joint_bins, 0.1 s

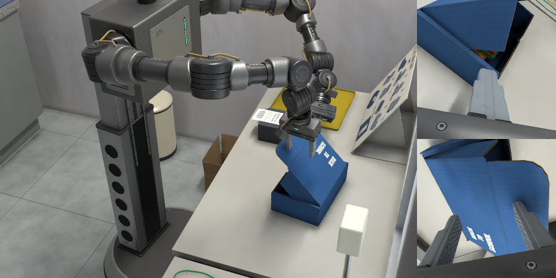R joints 99 6 -107 67 -70 19 65, 616 -57 220, 0 17 -99, -100 2 0, 64. L joints 79 44 -121 89 1 23 -97, 574 168 110, 21 -84 -51, -89 -37 25, 0. Torso joints 816. Base. Camera 1109 -1316 1252, -44 67 -59, 85 52 -4

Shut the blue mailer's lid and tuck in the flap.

128 128 128 128 128 128 128 147 122 119 128 113 136 146 113 0 128 128 128 128
